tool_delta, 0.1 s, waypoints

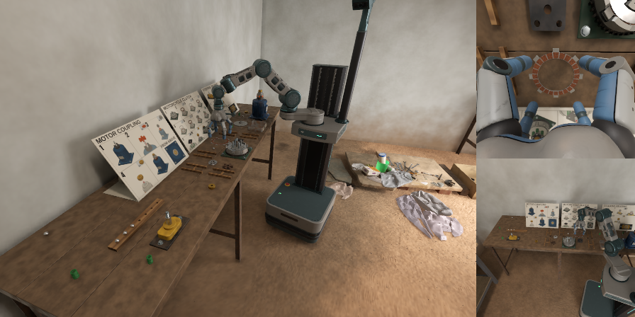R -120 560 1343, 0 100 0, -90 0 -44, 114, tips 0 -66 157, 66 0 157, 0 66 158, -66 0 157. Base. Camera 617, 0 49 87, 100 1 0

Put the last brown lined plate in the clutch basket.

R501501529500500499499t500500500i501500500m500501500 B500500500
